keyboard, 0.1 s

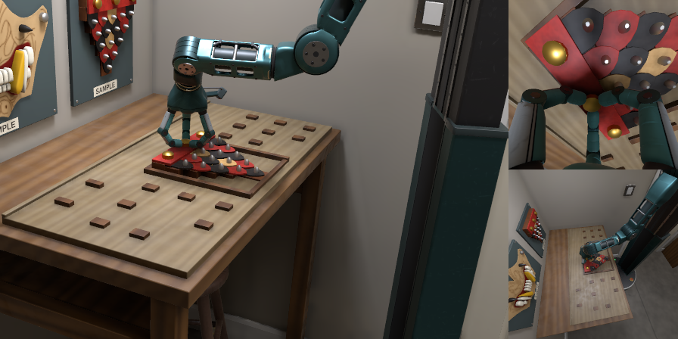R -121 553 1407, -1 100 0, 10 0 -100, 21, tips 0 -20 136, 15 9 135, -16 10 135. Base. Camera 601, 3 39 92, 100 -7 0

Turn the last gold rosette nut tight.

> e12 x15
